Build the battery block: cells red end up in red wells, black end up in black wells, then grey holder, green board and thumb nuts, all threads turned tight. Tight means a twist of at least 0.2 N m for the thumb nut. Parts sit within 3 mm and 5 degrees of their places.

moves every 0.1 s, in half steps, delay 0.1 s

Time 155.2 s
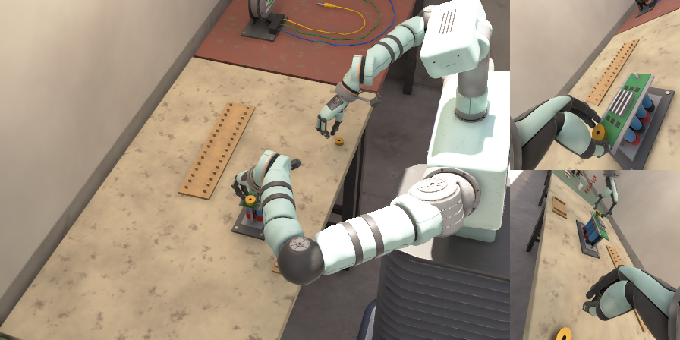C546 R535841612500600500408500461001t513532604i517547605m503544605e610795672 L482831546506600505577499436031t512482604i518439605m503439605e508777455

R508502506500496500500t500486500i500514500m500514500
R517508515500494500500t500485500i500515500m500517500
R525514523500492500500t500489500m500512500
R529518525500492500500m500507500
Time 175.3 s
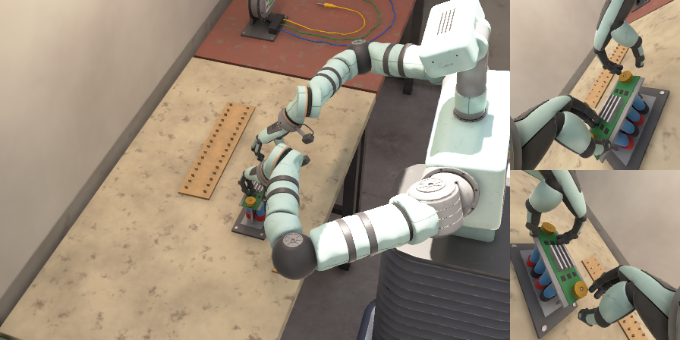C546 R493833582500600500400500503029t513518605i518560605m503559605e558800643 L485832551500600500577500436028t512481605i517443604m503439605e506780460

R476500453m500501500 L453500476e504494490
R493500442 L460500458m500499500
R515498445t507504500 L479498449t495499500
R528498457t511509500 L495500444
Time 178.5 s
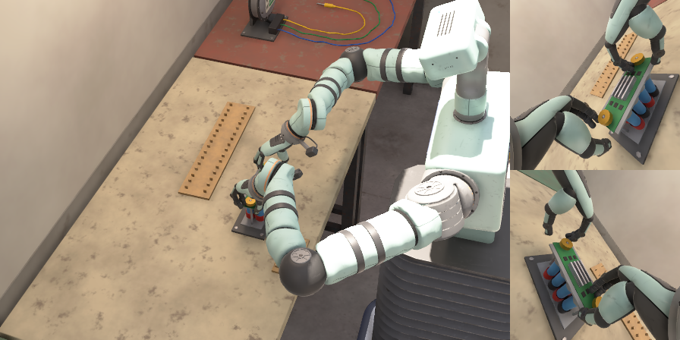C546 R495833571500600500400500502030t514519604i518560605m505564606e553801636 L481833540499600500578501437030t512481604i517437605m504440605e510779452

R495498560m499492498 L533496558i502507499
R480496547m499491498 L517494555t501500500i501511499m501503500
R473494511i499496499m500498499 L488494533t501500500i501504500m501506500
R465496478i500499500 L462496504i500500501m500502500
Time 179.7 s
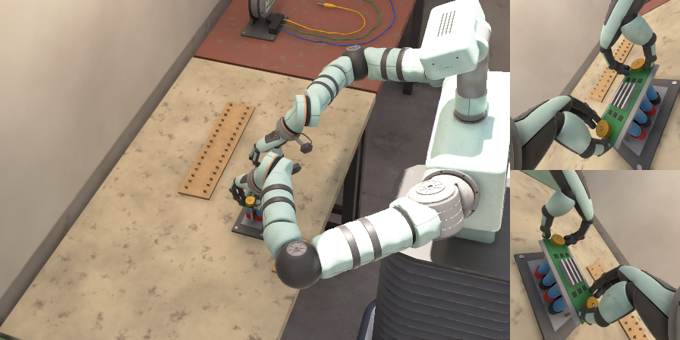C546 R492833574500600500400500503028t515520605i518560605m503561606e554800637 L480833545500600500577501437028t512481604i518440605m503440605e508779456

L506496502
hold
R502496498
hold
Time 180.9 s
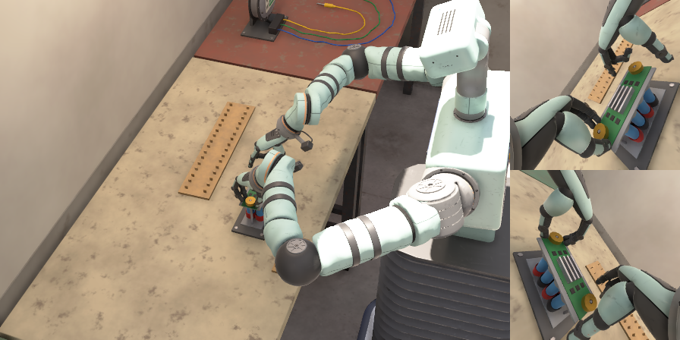C546 R492833575500600500400500503059t513491604i513588604m505537568e555800638 L481833545499600500577500436029t512481605i518440605m503440605e508779457

Rm500500495
hold
hold
hold
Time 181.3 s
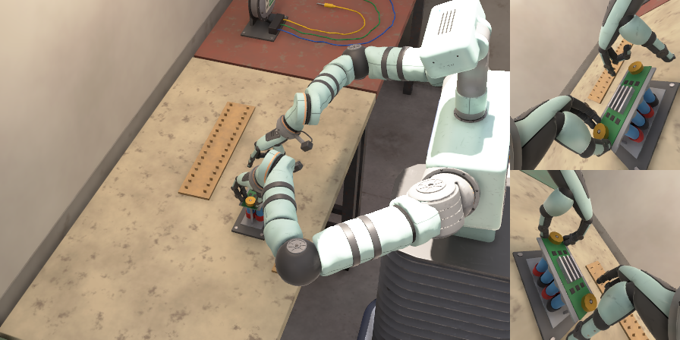C546 R492833575500600500400500503060t513490603i513588604m505537562e555800638 L481833546500600500577500436029t512481605i518440605m503440605e508780457

Li500499500
Lt500505501i499494502m500505497
Lt500514501i498487501m501517486
Lt500523500i496478500m501522471
Lt501524498i496478497m501518466
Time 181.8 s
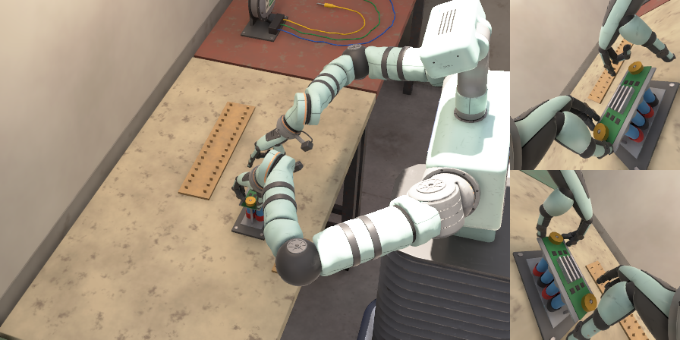C546 R492833575500600500400500503060t513490603i513588604m505537562e555800638 L480833545499600500577500437038t512489606i516431607m504447600e508779457

Li497486497m500515466
Lt501509498i499493498m501505480
Lt500504499
Lm501500497
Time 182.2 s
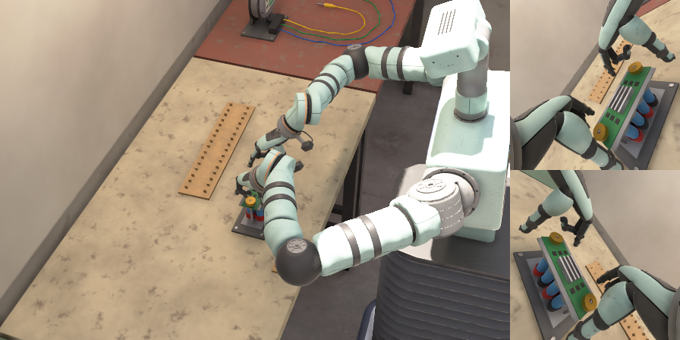C546 R493833575500600500400500503060t513490603i513588604m505537562e555800638 L481832545499600500577501436058t513510604i513414605m505463564e508779457

hold
hold
hold
hold
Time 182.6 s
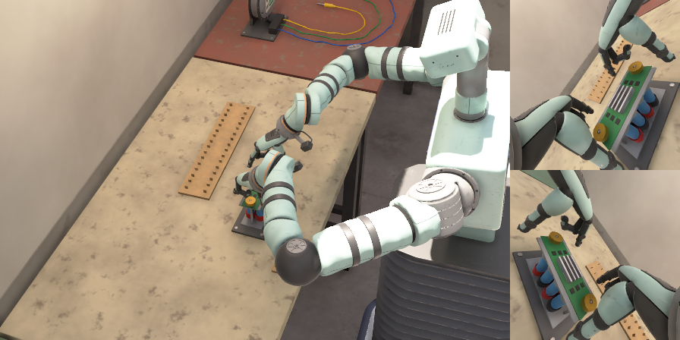C546 R492833575500600500400500503060t513490603i513588604m505537562e555800638 L480833546500600500577500436061t513511603i513411604m506463562e508780457

hold
hold
hold
hold
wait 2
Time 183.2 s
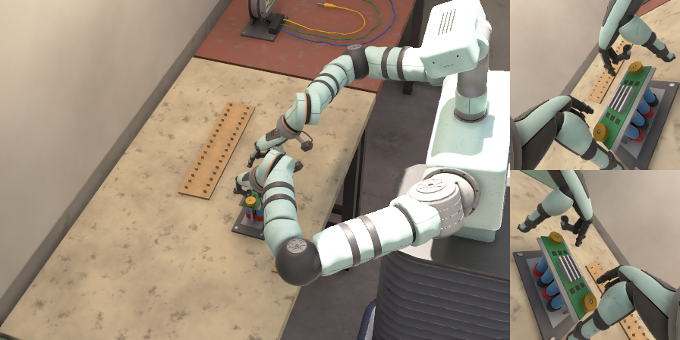C546 R492833575500600500400500503060t513490603i513588604m505537562e555800638 L481833545500600500577500436061t513511603i513411604m506463562e508780457

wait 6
R502496502492498498500t500508501i500490502 L504496500508496498500t500496501i500504501
R502496504482494495500t500514501i500484502 L502496498516488497500t500490501i500510501
R502496506466488492500t500515501i500484501 L502496496530480497500t500488501i500512501
R500496508453482488500t500512500i500488500 L502496494542474494500t500487500i500510500
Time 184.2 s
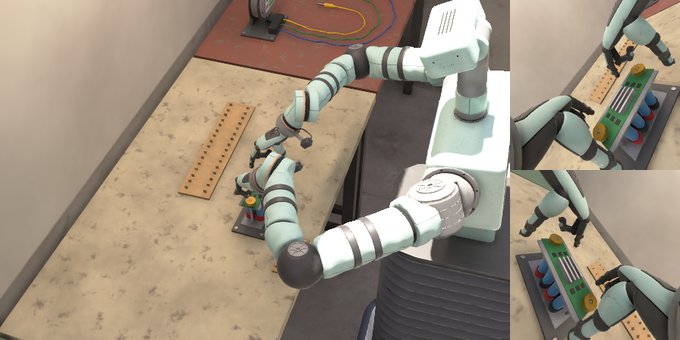C546 R492833575502600494400502501049t513497605i513580605m505537562e556801640 L481832545501600506580503440055t513507604i513416606m506463562e508780455

R498496508445480487500t500511500i500489500 L502496492550468492500t499488500i499510499
R498498508441480485500t500507500i500495500 L504496494552466491500t499488500i499511500
R498500508441480485500i500495500e530548503 L504498494554466491500t500494500i500510500
R498502508441480487500t500503500e521552489 L502500494554466491500t500496500i500505500
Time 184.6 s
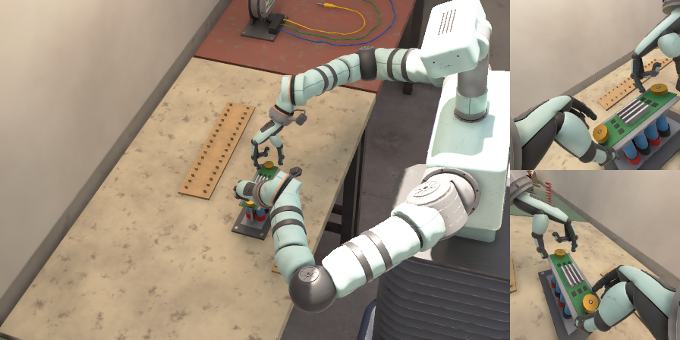C546 R492832576515589457402509484028t513511605i513566606m505537562e564808645 L481832545501592540592515463032t512492605i513430605m506463562e514788445

R498504506441478487500t500503500e515550477 L504504494554466491500t500497500i500503500
R498508506441478487500t500504500 L504506496554466493500
R500510504441480487500i500495499 L504506496554466493500t500497500
R502508500445480487500i500499500 L506508496552466491500t501497500i501505500e558604505
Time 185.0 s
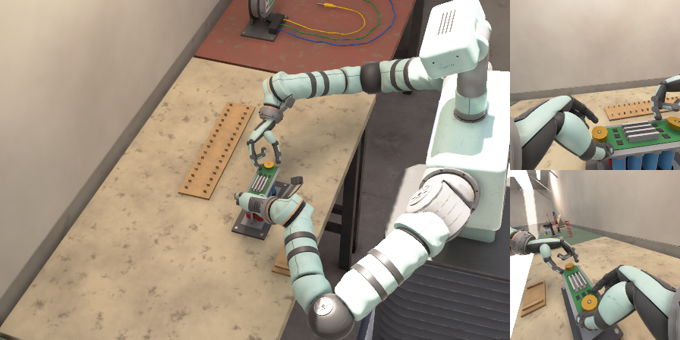C546 R492833576533560427407508465024t513514605i513564605m505537562e567819641 L481832545492569572598517494025t512487605i513436605m506463562e523805439

R504506494455484490500 L506508498552466491500t500499500i500501500e565606517
R506506492468488494500 L504508502550468494500t500499500e576614534
R508504492482494495500 L502508506540474494500e576606546
R508502494492498496500 L500508510528480497500i500499500e565586551
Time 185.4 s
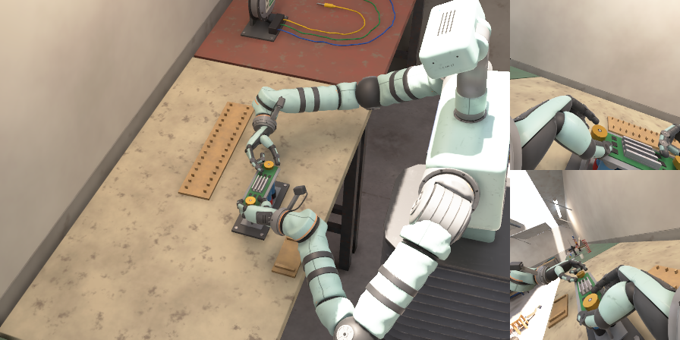C546 R492834575546529416412500452022t513515605i513563605m505537562e565824632 L481833545476538589597507523022t513485605i513438605m506463562e538827442

R506500496 L500504510516488499500e542556542
L500502508508494500500e523532529
R502496500
Rm500499500 L500496502
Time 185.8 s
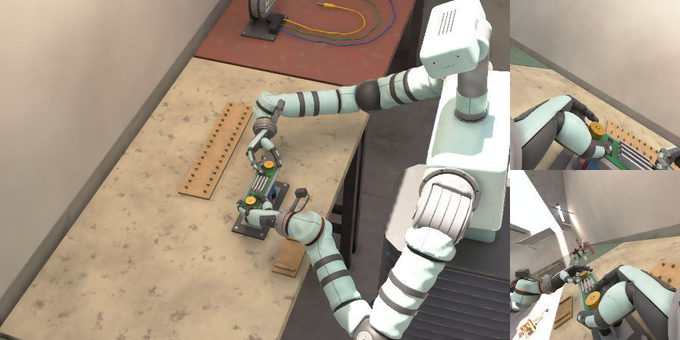C546 R493835574547525416413500451022t513515605i513563605m505537562e565825631 L480834546468526591594501533022t513485605i513437605m506463562e548840450

L502496502
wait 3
Lm499500501
hold
Rm500501500
Lm500501501
hold
hold
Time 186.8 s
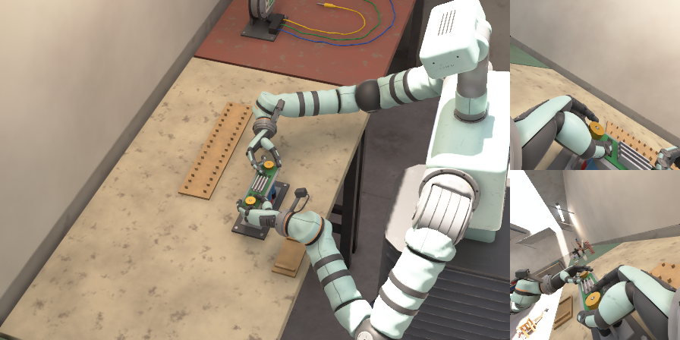C546 R493834574547526416413500451022t513516605i513563605m505537562e565825631 L480834546468526591594501533022t513485605i513437605m505464563e548840450

Rt500505500i500495500 Lt500495500i500505500
Lm500499500
Rt500505500i500495500 Lt500495500i500505500
Rt500505500i500495500 Lt500495500i500506500
Rt500505500i500495500 Lt500496500i500506500
